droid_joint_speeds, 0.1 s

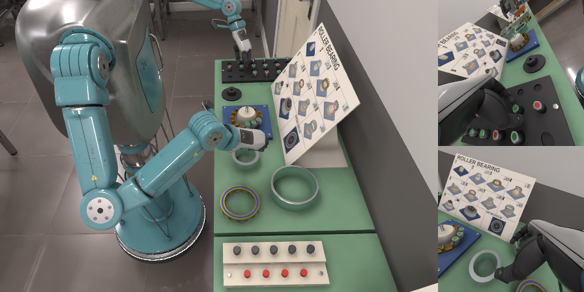R joints 6 42 -5 129 46 -72 41, 419 -225 976, 0 42 -91, 100 0 0, 42, tips 15 7 124, 15 86 125, 7 44 74. L joints 32 65 -43 99 91 -52 -44, 429 312 891, -1 0 -100, -50 86 1, 19, tips 15 -23 125, 16 -70 126, 6 -44 74. Torso joints 365. Base. Camera 357 -808 1637, -3 67 -75, 100 0 -4

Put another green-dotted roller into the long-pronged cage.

[0.00, 0.00, 0.00, 0.00, 0.00, 0.00, 0.00, 0.56, 0.000, 0.000, 0.000, 0.000, 0.000, 0.000, 0.000, 0.000, 0.000, 0.00, -0.01, 0.00, -0.02, 0.00, 0.01, -0.01, 0.80, 0.000, 0.000, 0.000, 0.000, 0.000, 0.000, 0.000, 0.000, 0.000, 0.000, 0.000, 0.000, 0.00]
